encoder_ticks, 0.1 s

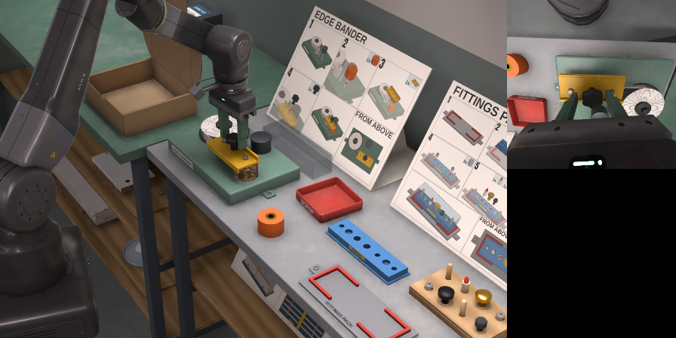R joints -38 48 78 0 54 -166, 535 287 111, 0 0 -100, -40 91 0, 52. Torso joints 478. Base. Camera 150 -1275 1095, 22 80 -55, 96 -28 -2
1617,2590,2933,2049,2664,160,52,478,0,0,2048

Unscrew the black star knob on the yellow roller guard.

1615,2590,2933,2048,2665,287,52,478,0,0,2048
